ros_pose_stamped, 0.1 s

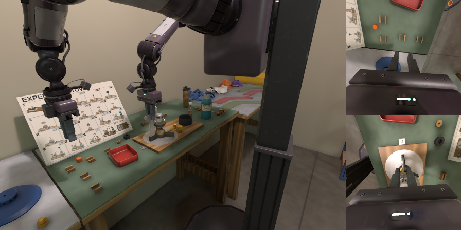R 384 99 137, 0 0 -100, 99 -16 0, 16. L 436 434 181, 0 0 -100, -99 12 0, 22. Base. Camera -113 674 434, 51 -78 -36, -84 -54 -4
right_pose: {position: {x: 0.3838, y: 0.0994, z: 0.1374}, orientation: {x: -0.761, y: -0.649, z: -0.002, w: 0.001}}
right_gripper: {position: 0.0161}
left_pose: {position: {x: 0.4365, y: 0.4340, z: 0.1808}, orientation: {x: -0.665, y: 0.747, z: 0.000, w: 0.001}}
left_gripper: {position: 0.0224}
base: {forward: 0.0000, left: 0.0000, turn_left: 0.000}

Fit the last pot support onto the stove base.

right_pose: {position: {x: 0.3837, y: 0.0996, z: 0.1374}, orientation: {x: -0.761, y: -0.649, z: -0.001, w: 0.001}}
left_pose: {position: {x: 0.4365, y: 0.4341, z: 0.1808}, orientation: {x: -0.665, y: 0.747, z: 0.000, w: 0.001}}
